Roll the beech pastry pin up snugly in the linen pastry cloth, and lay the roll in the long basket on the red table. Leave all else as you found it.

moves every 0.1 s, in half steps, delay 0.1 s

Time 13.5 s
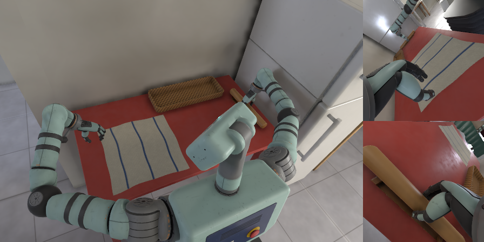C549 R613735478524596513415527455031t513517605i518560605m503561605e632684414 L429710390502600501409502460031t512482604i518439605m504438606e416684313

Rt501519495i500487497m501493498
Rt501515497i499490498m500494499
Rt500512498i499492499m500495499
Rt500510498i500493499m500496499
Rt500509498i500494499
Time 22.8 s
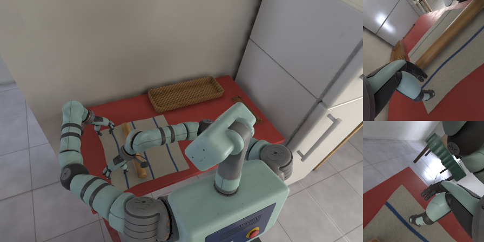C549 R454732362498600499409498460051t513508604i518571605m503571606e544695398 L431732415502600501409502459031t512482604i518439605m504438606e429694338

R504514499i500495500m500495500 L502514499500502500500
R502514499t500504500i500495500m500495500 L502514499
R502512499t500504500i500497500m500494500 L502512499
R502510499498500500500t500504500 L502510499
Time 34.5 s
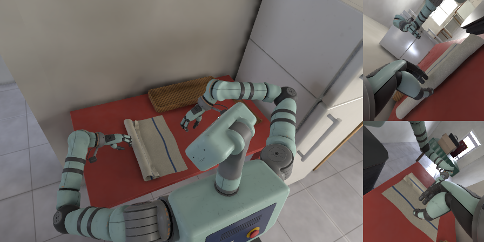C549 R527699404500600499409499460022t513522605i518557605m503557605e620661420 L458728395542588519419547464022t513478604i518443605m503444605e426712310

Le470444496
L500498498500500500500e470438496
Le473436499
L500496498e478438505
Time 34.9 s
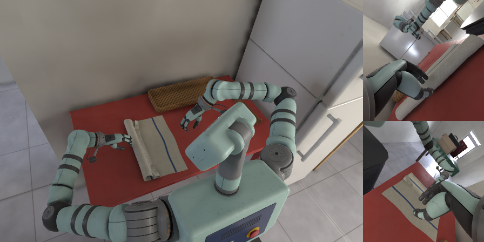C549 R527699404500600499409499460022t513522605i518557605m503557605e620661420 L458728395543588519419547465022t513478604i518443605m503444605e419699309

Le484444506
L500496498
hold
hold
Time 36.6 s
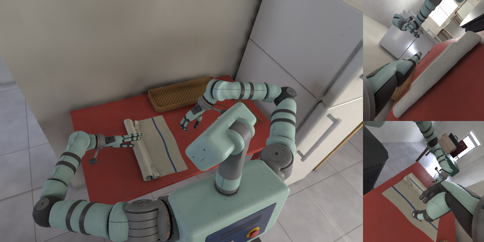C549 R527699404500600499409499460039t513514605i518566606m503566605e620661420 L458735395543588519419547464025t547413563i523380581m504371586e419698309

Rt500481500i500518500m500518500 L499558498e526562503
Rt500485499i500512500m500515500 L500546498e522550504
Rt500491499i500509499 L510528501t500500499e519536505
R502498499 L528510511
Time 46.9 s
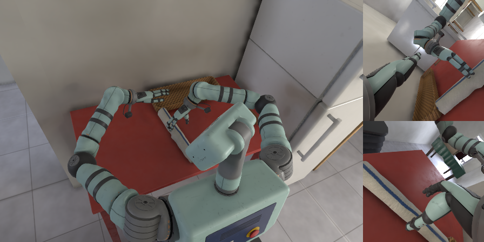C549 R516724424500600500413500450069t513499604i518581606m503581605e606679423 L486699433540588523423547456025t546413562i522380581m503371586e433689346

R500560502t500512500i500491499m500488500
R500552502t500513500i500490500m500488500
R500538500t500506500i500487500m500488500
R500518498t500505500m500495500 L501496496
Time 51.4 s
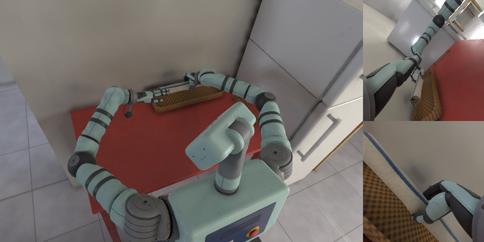C549 R527718496489597521456476586037t512512605i517562605m503562606e604675424 L486699433540588523423547456025t546413562i522380581m503371586e433689346

R503532505502508500500
R500520498
hold
hold
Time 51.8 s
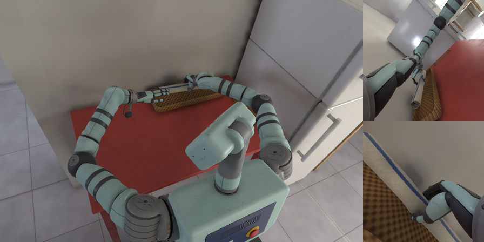C549 R528723498489597522459475588037t512512605i517562605m503562606e603678424 L486699433540588523423547456025t546413562i522380581m503371586e433689346

hold
hold
hold
R499494496
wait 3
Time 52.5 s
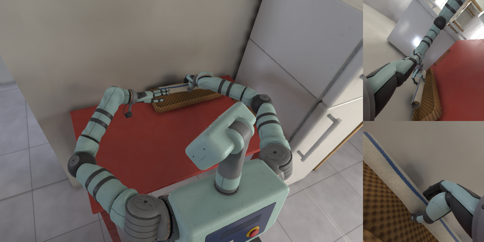C549 R528723498490597522459475588037t512512605i517562605m503562606e603678424 L486699433540588523423547456025t546413562i522380581m503371586e433689346

R501512494501498496500
R501532494504496493500
R501538496504494493500
R501534496503496495500
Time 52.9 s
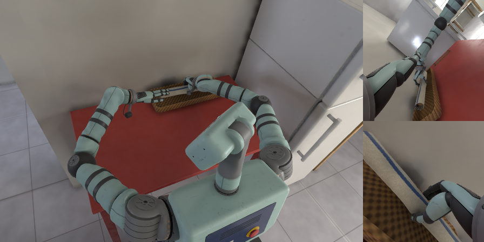C549 R528729497493597524455476586037t512512605i517562605m503562606e602681424 L486699433540588523423547456025t546413562i522380581m503371586e433689346

R501526496501498496500
R501518496
hold
R501498496
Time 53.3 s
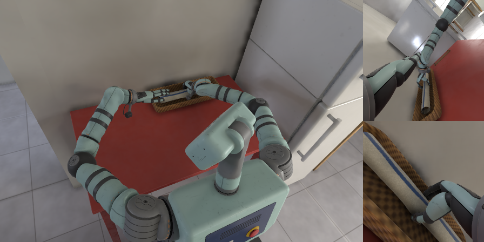C549 R528734497494597524454476586037t512512605i517562605m503562606e601683423 L486699433540588523423547456025t546413562i522380581m503371586e433689346

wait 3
R501496496t501519497i500489498m501494498
Rt501512498i500496499m500499499
Rt501498500i500508500m500509500
Rt500490500i500515500m500515500
Rt500487500i500515500m500515500
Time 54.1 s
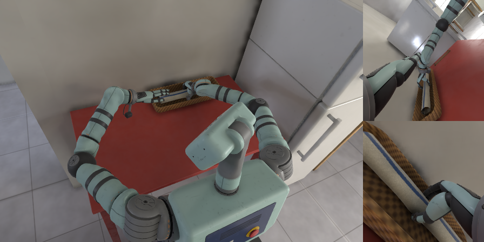C549 R528734497494597524454476586042t513512605i517566605m503566606e601683423 L486699433540588523423547456025t546413562i522380581m503371586e433689346

Rt500490500m500509500
Ri500503499m500503499
Rt500499500
R501490496i500499500
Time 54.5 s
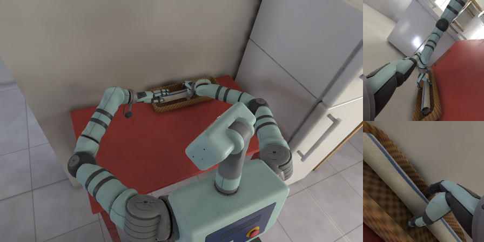C549 R528734497494597524454476586065t513500605i518578605m503578605e601683423 L486699433540588523423547456025t546413562i522380581m503371586e433689346

R501468496
R500446498
R499430496e499464504
R502422492e503458503
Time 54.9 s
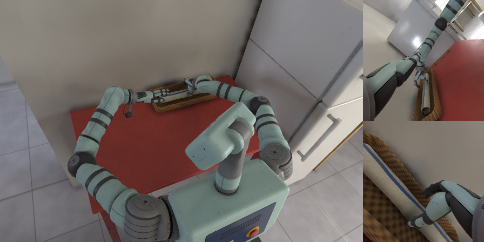C549 R528725497494597524454476586065t512501605i517578605m503578605e602678424 L486699433540588523423547456025t546413562i522380581m503371586e433689346

R506418483
R513422472
R519428459
R523438452
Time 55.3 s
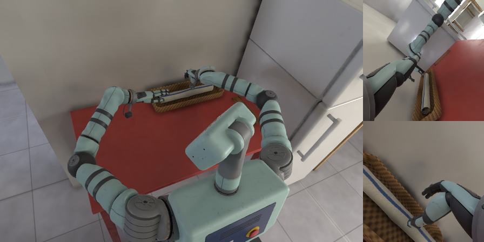C549 R530708492494597524454476585065t512501605i517577605m503578605e608669423 L486699433540588523423547456025t546413562i522380581m503371586e433689346

R519454459
R511470472500500500500
R505484487
hold
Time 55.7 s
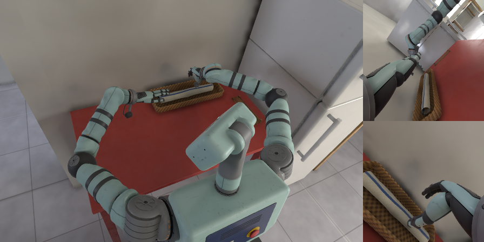C549 R533702486494597525454475585065t512501605i517577605m503578605e614666422 L486699433540588523423547456025t546413562i522380581m503371586e433689346

hold
hold
hold
hold
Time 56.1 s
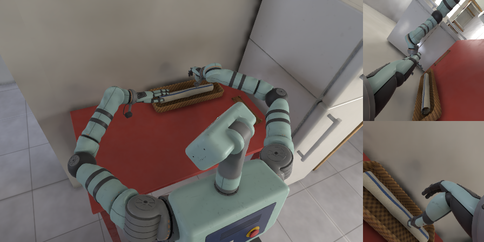C549 R533702486494597524454476585065t512501605i517577605m503578605e614666422 L487699433540588523423547456025t546413562i522380581m503371586e433689346

hold
hold
hold
hold
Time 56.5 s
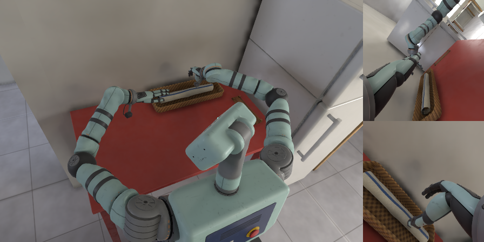C549 R533702486494597524454476585065t512501605i517577605m503578605e614666422 L486699433540588523423547456025t546413562i522380581m503371586e433689346

hold
hold
hold
hold
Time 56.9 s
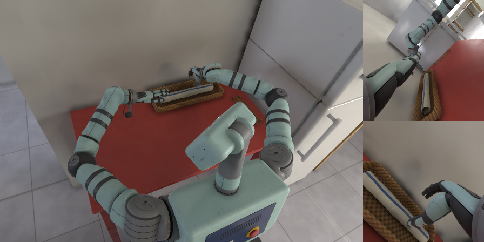C549 R533702486494597524454476585065t512501605i517577605m503578605e614666422 L486699433540588523423547456025t546413562i522380581m503371586e433689346

done
